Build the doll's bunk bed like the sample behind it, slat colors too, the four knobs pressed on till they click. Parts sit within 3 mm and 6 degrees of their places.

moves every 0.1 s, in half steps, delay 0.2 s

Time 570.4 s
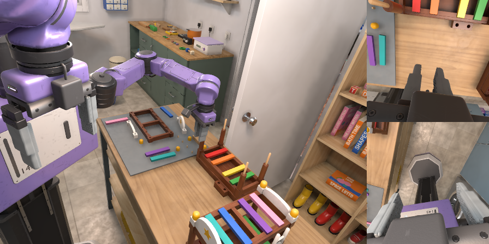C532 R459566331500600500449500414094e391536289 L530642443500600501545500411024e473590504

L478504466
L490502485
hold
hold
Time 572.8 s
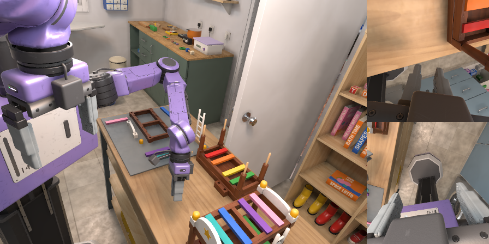C532 R459566331500600500449500414094e391536288 L510664387501593462521463409024e494591488

L469528482481500505500e512448475
L478524499483494506500e506444473
L489522512485492505500e500440479
L499516525485488505500e493438484
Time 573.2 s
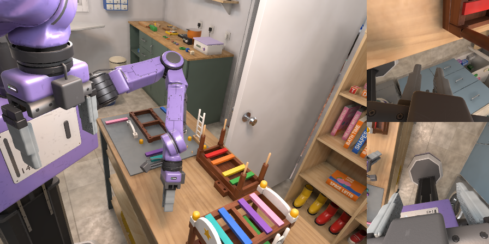C532 R459566331500600500449500414094e391536289 L504669381498587451521453414024e498583483

L509510533486486504500e489438487
L515502541486482504500e483438490
L522498545489480503500e479442492
L526492547490480501500e475446495
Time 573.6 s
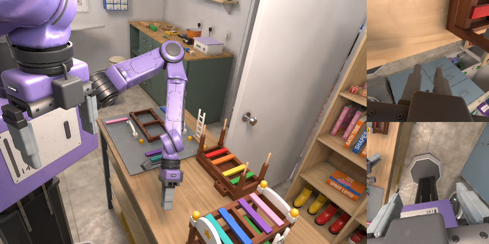C532 R459566331500600500449500414094e391536289 L504672386499582443528446421024e497572480

L527488548491480499500
L528484547489480498500
L528484544489482498500
L525484537491484499500
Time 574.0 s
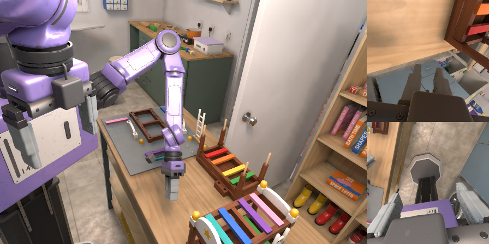C532 R459566331500600500450500414094e391536289 L508670394506578438538441429024e493562479

L520486530494488499500
L515488522496490500500
L510492515497494498500
hold
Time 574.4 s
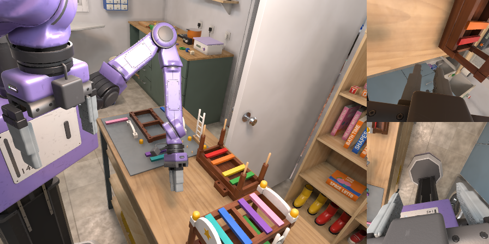C532 R459566331500600500450500414094e391536289 L513668401513575435544437436024e489556479

L502498504
hold
hold
hold
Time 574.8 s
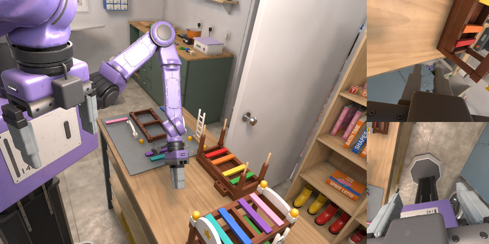C532 R459566331500600500450500414094e391536289 L514667402514574434545436438024e487555480

L494502518503500502516
L488504541506500501500e497462466
L475508578512500503500e494436434
L467512605517500503500e497430410
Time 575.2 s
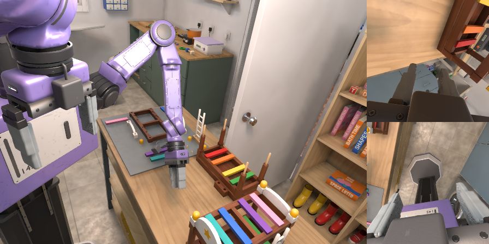C532 R459566331500600500450500414094e391536289 L513667404514575435545437437040e487555479

L463514624519500504500e499440407
L461514630520500505500e505460412
L462512633520500505500e507478437
L461512635520500505500e509490461
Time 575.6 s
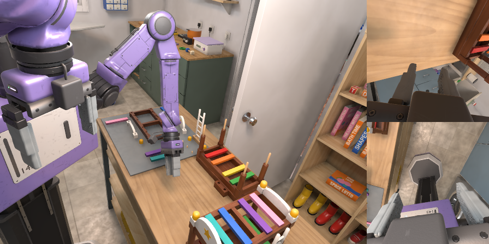C532 R459566331500600500450500414094e391536289 L508669422513581442546444432040e486543465

L460514636520500505500
L460514636520500505500
L460514636522500506500
L461514635522500506500
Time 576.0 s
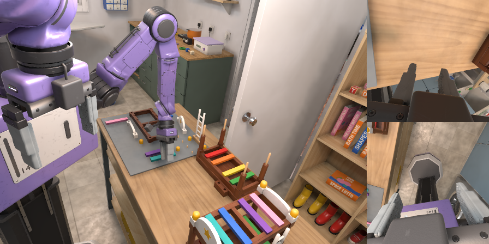C532 R459566331500600500449500414094e391536289 L501671446511587452548453426040e488541457

L458514635522502506500
L458514635520502505500e520530521
L458514635520500505500
L460516636520500505500
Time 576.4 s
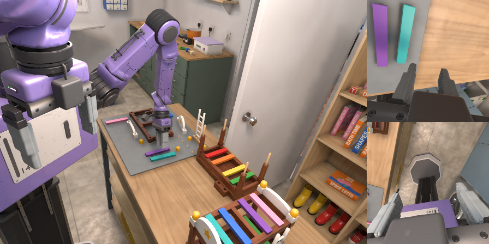C532 R459566331500600500449500414094e391536289 L494673470508593463549464420040e490543459

L460516636522500506500
L458516635522500506500
L458516635522500506500
L458516635520500505500
